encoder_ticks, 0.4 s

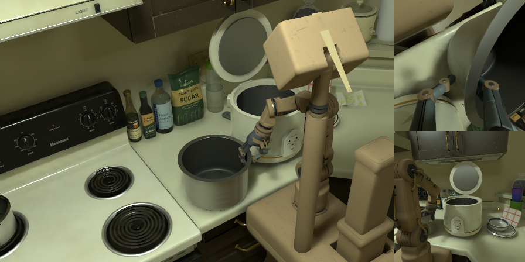R joints -3 -7 132 13 57 -98, 284 92 117, 15 36 -92, 35 85 39, 12, tips 0 -14 122, 10 11 124, -10 13 123. Torso joints 465. Camera -679 805 1133, 71 -38 -59, -52 -85 -7
2019,1964,3552,2198,2694,938,12,0,-14,122,10,11,124,-10,13,123,465

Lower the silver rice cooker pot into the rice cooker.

2017,1979,3570,2222,2660,929,0,0,-6,122,10,9,123,-10,6,123,465
